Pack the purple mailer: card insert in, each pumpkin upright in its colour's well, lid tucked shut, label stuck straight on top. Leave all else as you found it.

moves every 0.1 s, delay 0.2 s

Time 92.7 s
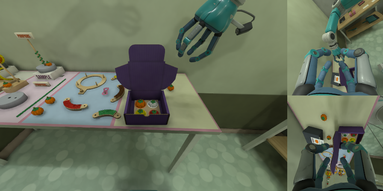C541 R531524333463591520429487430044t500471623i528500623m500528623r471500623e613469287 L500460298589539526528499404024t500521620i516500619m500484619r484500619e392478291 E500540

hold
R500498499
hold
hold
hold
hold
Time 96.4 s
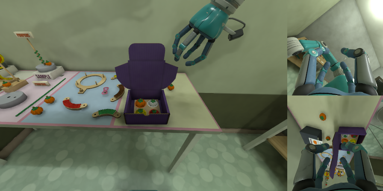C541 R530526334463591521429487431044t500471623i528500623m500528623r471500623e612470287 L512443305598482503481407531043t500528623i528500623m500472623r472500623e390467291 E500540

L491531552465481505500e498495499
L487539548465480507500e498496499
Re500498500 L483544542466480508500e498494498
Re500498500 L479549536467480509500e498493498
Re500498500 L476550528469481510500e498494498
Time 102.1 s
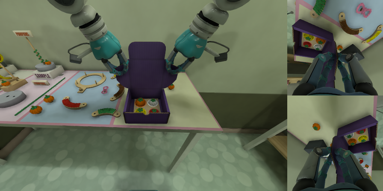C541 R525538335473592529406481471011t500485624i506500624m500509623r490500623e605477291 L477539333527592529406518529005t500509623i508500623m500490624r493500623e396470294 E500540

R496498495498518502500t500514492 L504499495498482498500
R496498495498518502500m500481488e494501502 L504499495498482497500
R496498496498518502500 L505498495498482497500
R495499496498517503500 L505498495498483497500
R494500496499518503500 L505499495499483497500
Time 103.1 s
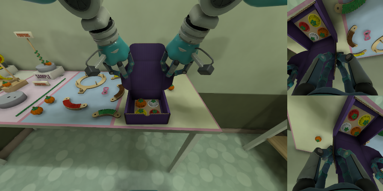C541 R521539331487592538412472539005t500489622i505500622m500508622r492500622e597484293 L481540329513592537412528462003t500508623i507500622m500491623r493500623e404477296 E500540

R494502490508515504500 L505502491508485496500e508508501
R495503490509514504500 L506503490509486496500
R495503490509514504500 L506504490509486496500
R495504490510513504500 L505504489510487496500
R495505489512512504500 L504505488512488496500
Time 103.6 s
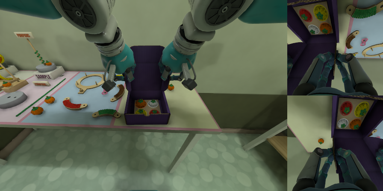C541 R519541327493586550427461556005t500489622i505500622m500508622r492500622e595489293 L483542326508586550426539445003t500508623i507500623m500491623r493500623e407481297 E500540

R496507487514507502500e491515498 L503508487514493497500i484501490r518501488
R498509486517503501500e493515497 L502510486517497499500i484501490r518501488
R499511486518500501500 L501512486518499500500i484501490r518501488
R499511487518499500500 L501513487518500500500i484501490r518501488
R499512488518499500500t500511494i483501488r517501489 L500513488518501500500i484502490r518501488
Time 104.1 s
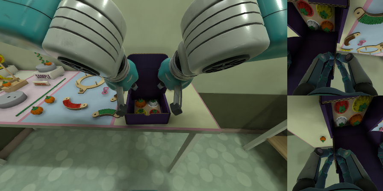C541 R518544322498570572437443553005t500489622i506500622m500508622r492500622e590497292 L484545321503570572437557447003t500508623i507500623m500491623r493500623e413490296 E500540

R499513488518499499500 L500514488518502501500i484502490r518502488e514517495
R500513489517497498500 L499514489517503503500i484502490r518502488
R501512491516495496500 L499513491516505504500i484502490r518502488
R501509493512495495500e494506498 L499511493512505505500i484502490r518502488
R501506495508495495500e496501500 L499507495508505505500i484502490r518502488
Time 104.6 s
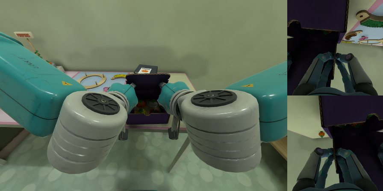C541 R518550316496543590435431531005t500489622i506500622m500508622r492500622e587507288 L484551315504543590434569470003t500508623i507500623m500491623r493500623e419500293 E500540

Ri483501488m501481487r516501489 L499504497504503503500i484502490r518502488
R500501499t500510494i483501488m501481487r517501489 Li484502490r518502488
Ri482501488m501481487r517501490 Li484502490m499520487r518502488
Ri482501488m501481487r517501490 Li484502490m499520487r518502488
Rt500509495i482501488m501481487r517501490 L500500499500501501500t500489494i487502493m500515491r514502491
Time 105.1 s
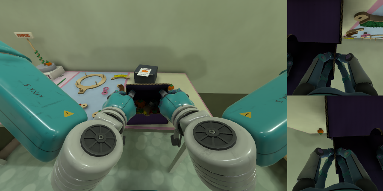C541 R518553315494535594430432520004t500490622i506500622m500507622r491500622e585509287 L483554314507534594430569481003t500508623i508500623m500491623r493500623e422503292 E500540

R500499499501500500500i482501488m501481487r517502490 Lt500496498i496501498m500505497r505501497
Ri482502488m501481487r517502490 Lt500501500i501500500m500499500r499500500
Ri482502488m501481487r517502490 Lt500502500i502500500m500498500r498500500
Ri482502488m501481487r517502490 Lt500503500i503500500m500497500r497500500
Ri482502488m501481487r517502490 Lt500504500i504500500m500496500r496500500
Ri482502488m501481487r517502490 Lt500513499i513500499m500489499r487500499
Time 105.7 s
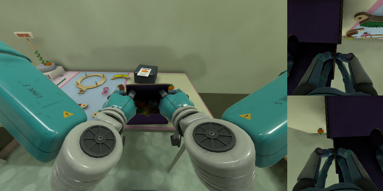C541 R518553315494534594430431520004t500490622i506500622m500507622r492500622e585509287 L484554314508534594430569481008t500510623i510500623m500489624r490500623e422503292 E500540

Ri482502488m501481487r517502490 Lt500522499i520500500m500482500r479500500
Ri482502488m501481487r517502490 Lt500525500i526500500m500476500r474500500
Ri482502488m501481487r517502490 Lt500526500i528500500m500472500r472500500
Ri482502488m501481487r517502489 Lt500525500i529500500m500468499r472500500
Ri482502488m501481487r517502489 Lt500520500i523500500m500467497r477500500
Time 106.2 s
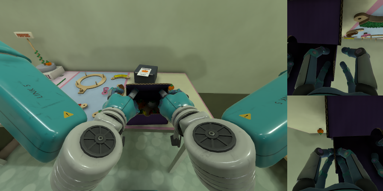C541 R518553315494534594430431520004t500490622i506500622m500507622r492500622e585509287 L483554314508534594429568481051t500534623i531500623m500470624r469500623e422503292 E500540

Ri482502488m501481487r517503489 Li517500500m500469496
R500501498499499499500i482503488m501481487r517503489 Li517500498m500470495
Ri483503488m501481487r518503489 Li517500497m500469494
Ri483503488m501481487r518503489 Li518500496m500469493
Ri483503488m501481487r518503488 Li519500496m500469493
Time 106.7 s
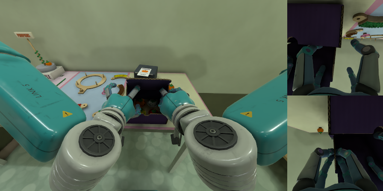C541 R518552315494533594430431519004t500490622i506500622m500507622r491500622e585508287 L483554314507534594430568481093t500558623i549500625m500451623r442500623e421502292 E500540

Ri483503488m501481487r518503488 Li520500495m500468492
Rt500508496i483503488m500483489r518503488 Li520500494m500468491
Ri483503488m500482488r519503487 Li520500494m500468490
Ri483503489m500483489r519503488 Li520500494m500468490
Ri483503488r519503488 Li519500494m500468490
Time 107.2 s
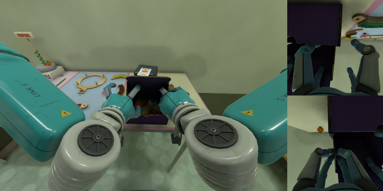C540 R518551316494533594430431519003t500491622i505500622m500507622r491500622e586508288 L483554314508535593429568480099t500558623i555500624m500446623r442500623e421502292 E500540

Ri483503488m500482488r519503488 Li519500494m500468489
Rt500507496i483503488r519503488 Lm500467489
Ri483503488m500483489r519503488 L503499499i518500494
Ri483503489m500482488r519503488 L502498496502503499500m500467488
Ri483503489m500483489r519503488 L500496492503507498500i517500494m500466488
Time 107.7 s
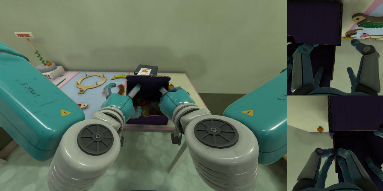C540 R518551316494533594430431519003t500491622i505500622m500507622r491500622e586508288 L483554314508535593430568480100t500558623i558500624m500445623r442500623e421502293 E500540

R500506498t500510494i483500488r518500489 L496495487504512496500
L492494483503516495500m500468488e482486504
L489493483501518495500e478480505
L487493486499518496500i513500495m500480490e474477504
L485492494500518499500i508500497m500492496
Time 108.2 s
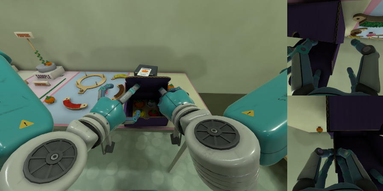C540 R518551315493533594430431519003t500491621i506500622m500507622r491500622e585508288 L480552307531530590433574498122t500558623i565500621m500422618r442500623e413497294 E500540

L482491499501518502500i506500498m500502501e468470500
L481490506503517504500i494500502m500508504e464470496
L482490510505517506500i488500504m500514506e464470493
L482489512506516507500i488500504m500516506e466471490
L482490512506516507500m500517505e469472488
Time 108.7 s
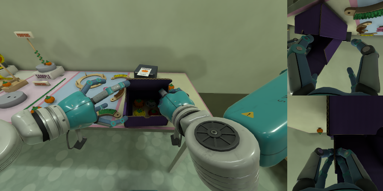C540 R518552315493534594430431519003t500491622i506500622m500507622r491500622e585508288 L473548307554530578433572519125t500558623i569500620m500420616r442500623e400485294 E500540

L484490512505516507500i495500501m500514504e471474486
L487491514505516508500m500510502e474477485
L493492517506515507500e481483488
L498493519506516507500m500503501e487487491
L502494521505516507500e492491494
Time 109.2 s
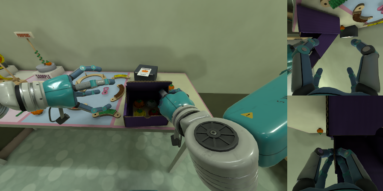C540 R518553315493534594430432519003t500491622i506500622m500507622r491500622e585509287 L465543315573531561435558548104t500558623i558500623m500441623r442500623e382469286 E500540

Re501502500 L506494523505516507500e496495497
Re501501498 L508495524505516507500e501498501
Re501499498 L509495525505515507500e509495506
L510496524505515507500
Rt500509495i485500490m501486491r514500492 L511496524505516508500
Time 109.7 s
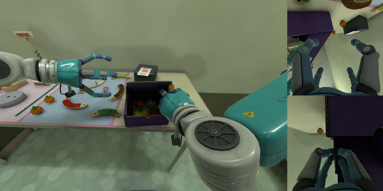C541 R518552315493534594430432520003t500491622i506500622m500507622r492500622e586509287 L468541327584536541446545571103t500558623i558500623m500442623r442500623e381465285 E500540

Rt500507496i487500492m501488493r512500493 L511497523505516508500
Rt500509495i485500491m501486492r514500492 L513497523505516507500
Rt500510494i483500489m501484490r516500490 L519500520505516507500
Rt500511493i482500488m501483489 L527505517505515507500
Rm501483489 L535510513504514506500
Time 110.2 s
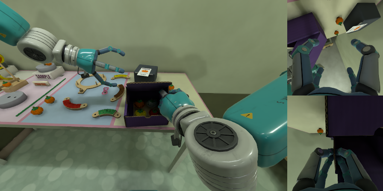C541 R518553315493534594430432519004t500490622i506500622m500507622r491500622e586509287 L473540339587545521463532587103t500558623i558500623m500442623r442500623e396458294 E500540

Rm501483489 L539513509504513506500
L541515508504512506500
L540515507504511505500
L533514502503508504500
L524512498502505502500
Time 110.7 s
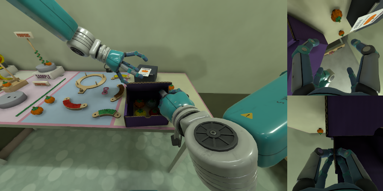C541 R518553315493534594430432520003t500491622i506500622m500507622r492500622e586509287 L495548345584554501486521597103t500558623i558500623m500442623r442500623e427465301 E500540

L516511494501502501500
L511510492
L508506493
L505504495
L502502497
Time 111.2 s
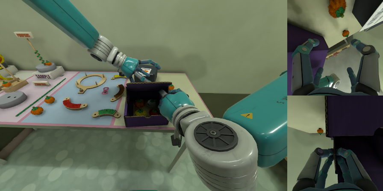C541 R518553315493534594430432519003t500491622i506500622m500507622r492500622e586509287 L504554343583556498490519598103t500558623i558500623m500442623r442500623e434470301 E500540

hold
Ri482499488m501483489r516499490
Ri482499488m501483489r516499490 L500499499
Rt500508495i486499491m501487492r512499493
Rt500503499i495500498m500495498r504500498
Rt500499500i501500500m500501500r499500500 Lm500499499
Rt500498500i502500500m500502500r498500500
Rt500497500i503500500m500503500r497500500 Lm500498499
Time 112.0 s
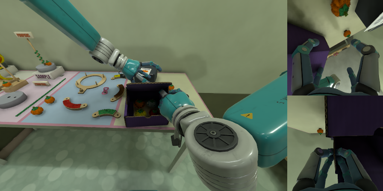C541 R518553315493534594429432520004t500490622i506500622m500507622r491500622e586509287 L505555342583556498489519598102t500558623i558500623m500443623r442500623e435471301 E500540

Rt500496500i504500500m500504500r496500500 Lm500499500
hold
Rm500503500
Rt500501500i503500500m500503500
Rt500500501i505500500m500503500r498500500
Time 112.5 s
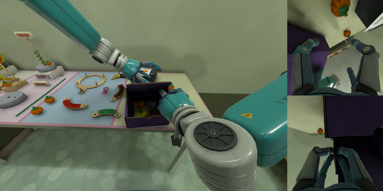C541 R518553315493534594429432520014t500485622i511500623m500512622r487500622e586509287 L505555342583556498489519598103t500558623i558500623m500442623r442500623e435471301 E500540

Rt500499501m500503501r498500501
Rr498500501
hold
R501497495501497501500t500499500m500501500r499500500
R503496491502493503500m500501500e510494501
R506495486502488504500t500499500i501500500e518489501
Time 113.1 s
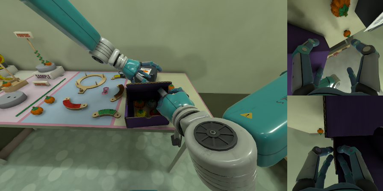C541 R518553315493534594430432519018t500484623i516500623m500516623r484500623e586509287 L504555342583556498489519598103t500558623i558500623m500442623r442500623e435471301 E500540

R509494483501485505500e525485500
R512492484500484506500e530480499 Lm500499501
R513491485497485505500e530476498
R511487487493492500500
R509483489490501494500
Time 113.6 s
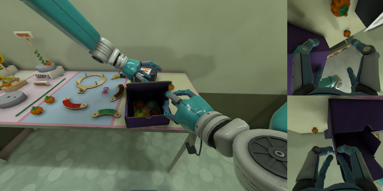C541 R522550308467531589433426501020t500483623i517500623m500517623r484500623e600499287 L504554342583556498489519598103t500558623i558500623m500442623r442500623e435471301 E500540

R506482493490507491500
R505484495490509489500 Lm500500499
R505484495490510489500
R504484495490510489500e483492511
R504484495490510489500
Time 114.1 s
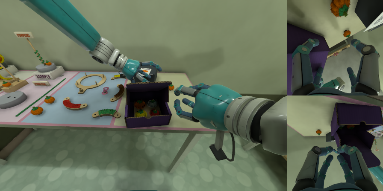C541 R526543303475548584426434516020t500483623i517500623m500517623r484500623e600493289 L505555342583556498489519598103t500558623i558500623m500441624r442500623e435471301 E500540

R504484496490510489500
R503484496490510489500
R501485495489509490500e479489510
R498486494487508491500e479483511
R495487494486507491500e479480511
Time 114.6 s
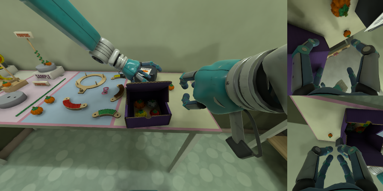C541 R528535301501566575421455541020t500483623i517500623m500517623r484500623e591490294 L505555342583556498489519598103t500558623i558500623m500442623r442500623e435471301 E500540

R492488494485506492500e479477510
R490488494484505493500e481477508
R489489493484504494500e482478506
R489490493484504494500e482478505
R489490494483505495500e485477504
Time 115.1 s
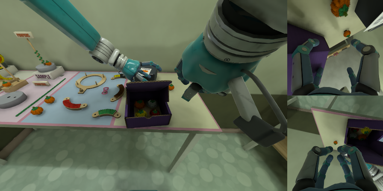C541 R525529297522583551422483560020t500483623i517500623m500517623r484500623e578477300 L505555342583556498489519598103t500558623i558500623m500442623r442500623e435471301 E500540

R488490494483504496500e488478503
R486492496483503499500e490484501
R485494499483503502500e497485501
R485497501483503505500e499491500
R485498502484503507500e504499500
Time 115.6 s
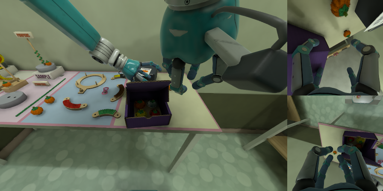C541 R518525294529593521426508567020t500483623i517500623m500517623r484500623e572466301 L505555342583556498489519598103t500558623i558500623m500442623r442500623e435472301 E500540

R484498503485503509500
R485499503485503509500
R485499503485503508500
R484499503485503508500
R484499503485502508500
